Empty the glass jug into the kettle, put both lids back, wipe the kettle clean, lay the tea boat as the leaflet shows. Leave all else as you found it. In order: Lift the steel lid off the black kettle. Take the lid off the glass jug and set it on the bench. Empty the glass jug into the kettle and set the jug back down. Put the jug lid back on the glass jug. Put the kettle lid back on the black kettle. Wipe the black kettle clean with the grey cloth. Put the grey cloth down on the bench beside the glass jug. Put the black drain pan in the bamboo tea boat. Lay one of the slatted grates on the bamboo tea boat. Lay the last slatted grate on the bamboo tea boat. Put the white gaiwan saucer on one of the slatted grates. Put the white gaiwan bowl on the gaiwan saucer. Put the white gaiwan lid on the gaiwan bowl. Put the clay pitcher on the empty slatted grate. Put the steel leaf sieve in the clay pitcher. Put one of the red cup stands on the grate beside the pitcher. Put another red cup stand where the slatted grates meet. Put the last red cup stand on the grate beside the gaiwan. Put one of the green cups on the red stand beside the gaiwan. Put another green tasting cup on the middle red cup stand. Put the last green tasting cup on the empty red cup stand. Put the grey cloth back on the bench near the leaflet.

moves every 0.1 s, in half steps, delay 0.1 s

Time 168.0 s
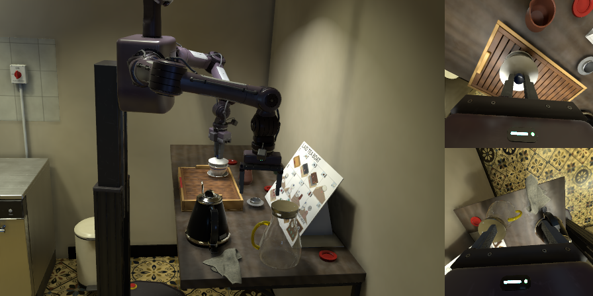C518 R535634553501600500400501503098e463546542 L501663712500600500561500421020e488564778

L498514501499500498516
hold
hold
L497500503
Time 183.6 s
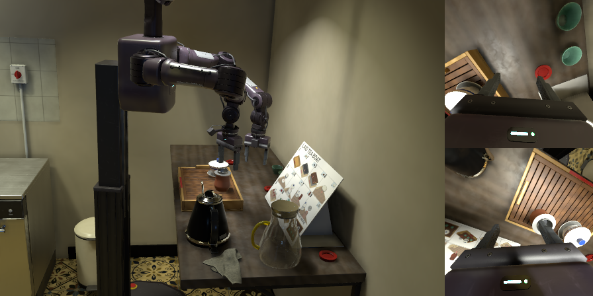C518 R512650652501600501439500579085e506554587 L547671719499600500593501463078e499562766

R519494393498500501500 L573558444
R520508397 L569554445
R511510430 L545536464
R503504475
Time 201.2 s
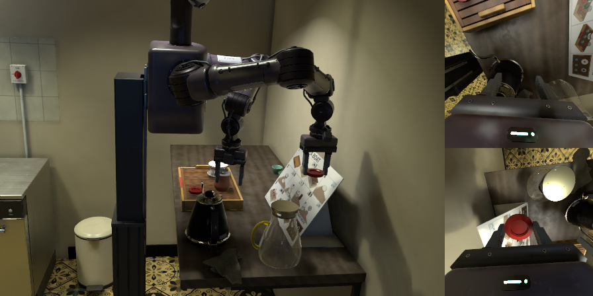C518 R582627584500600500401500487059e546533525 L512650609500600500598500479073e535553673

hold
hold
hold
hold
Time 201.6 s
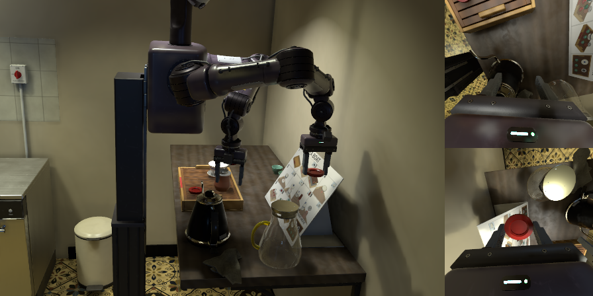C518 R582627585500600500401500487059e546533525 L512650610500600499598500479073e535553673

B501506506
B502516517
B502527529
B502537539
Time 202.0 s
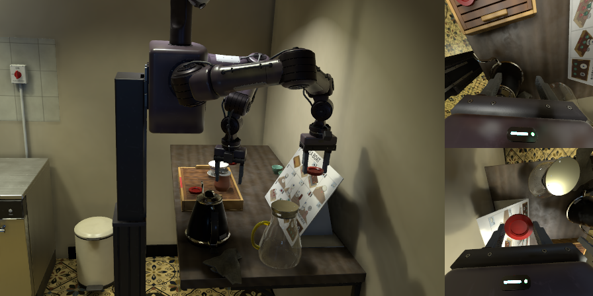C518 R583627592500600501401500483059e547533530 L512650614500600500599500483073e533553678

B503546549
B503553556
R496498501 B503557561
B503560564
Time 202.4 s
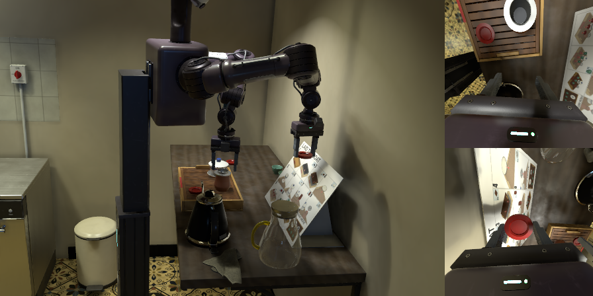C518 R580627636500600500405500468059e555533565 L507650647500600499600500498073e519553709

B503561566
B503559564
B503555560
B503551555
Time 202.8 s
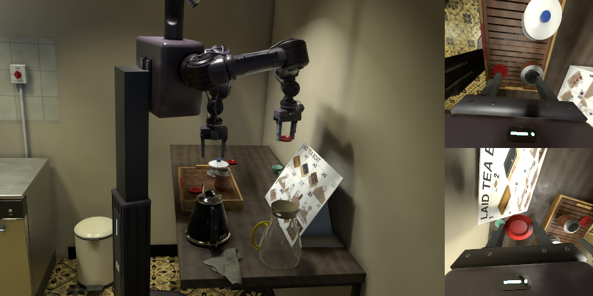C518 R568627686500600500413500450059e557533611 L493650683500600499598500518073e494553746

B503544547
B502534537
B502524526
B501513514
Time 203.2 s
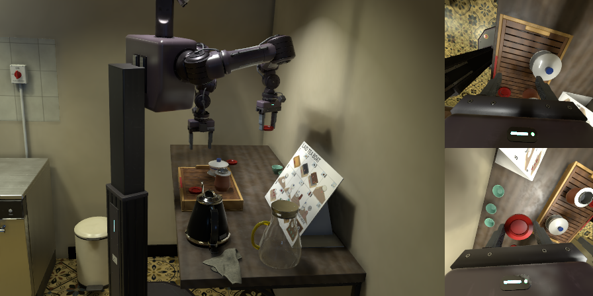C518 R553627720501600500421500439059e552533646 L479650706501600499595500531073e470553770

hold
hold
hold
hold
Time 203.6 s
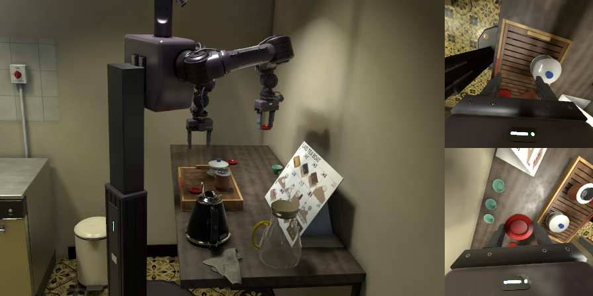C518 R552627721500600500422500438059e551533651 L479650707500600500595500532073e466553773

hold
hold
hold
hold
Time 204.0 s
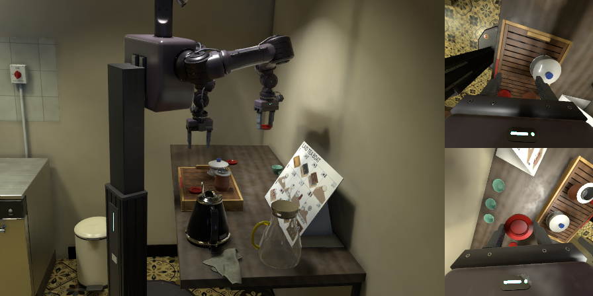C518 R552627722500600500422500438059e551533652 L478650708501600499595500533073e466553774

hold
hold
R489510486 L501500553
R474522474 L504500610
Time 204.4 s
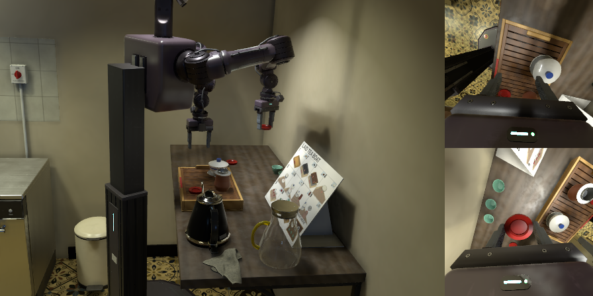C518 R552627721500600500422501438059e551533652 L479650708500600500595500532073e466553773

R444540468 L504498630
R419554463 L503498628
R408556459 L505498624e410474551
R407552457 L506498623
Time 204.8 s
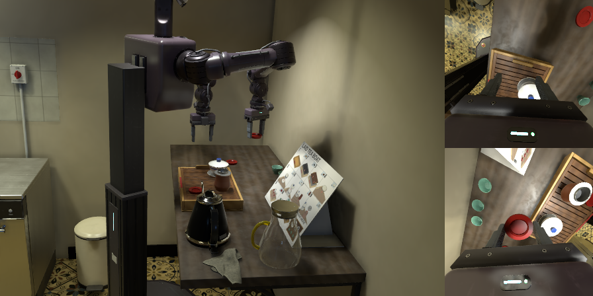C518 R539637714501600500422501438059e553538648 L481650737500600499595500533073e447548790

R409552457e501526514 L508498622
R408552459 L507498615
R405550461498502501500 L504498572
R403548462 L500500523
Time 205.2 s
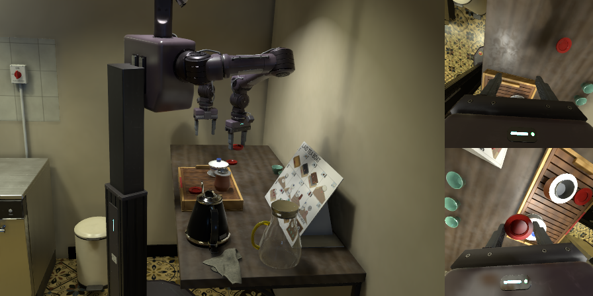C518 R518649705501600500422500438059e553544650 L483650762501600499594500533073e429545797

R403548460
R405548458e489548550
R403548460e481550559
R403546462e472560561
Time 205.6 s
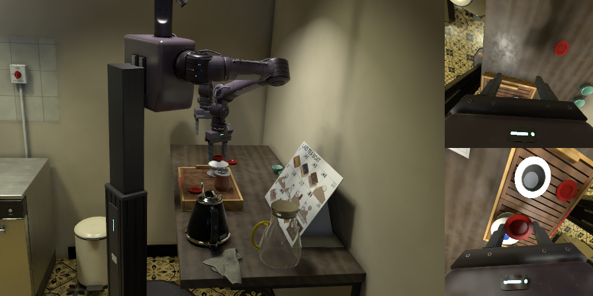C518 R497660697500600499421500439059e551554660 L483650763501600500595500532073e428545798

R404548464e466566560
R411552466e460568555
R441562478e467562532 L499498498
R473566486e481550508
